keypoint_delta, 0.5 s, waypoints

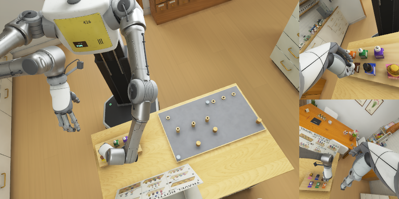R -377 706 369, 0 100 0, 5 0 -100, 104, tips 9 -10 133, 25 112 135, 7 113 135, -11 113 131. L -367 1165 343, 0 100 -1, 81 0 -58, 19, tips 15 -32 135, 26 -69 135, 6 -67 135, -11 -46 60. Base. Camera 1253, -11 86 50, 99 13 0

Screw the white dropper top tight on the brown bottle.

R502500501501499500501499500 L500500501515500537489500464t499503499i500495500m500495500r500500500 B500500500
